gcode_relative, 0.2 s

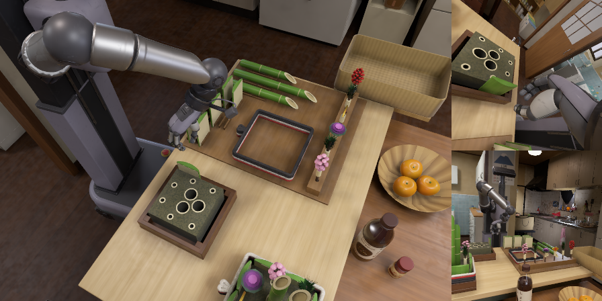R 429 -189 141, -1 -2 -100, -62 -78 2, 19, tips 13 24 104, 20 55 105, 5 55 105, -9 34 55. Base. Camera 720 -624 851, -22 52 -83, 94 33 -4

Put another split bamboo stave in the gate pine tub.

G91 G1 X-6.8 Y15.8 Z-0.1 A-0.1 B-0.1 C-8.0 S18.8
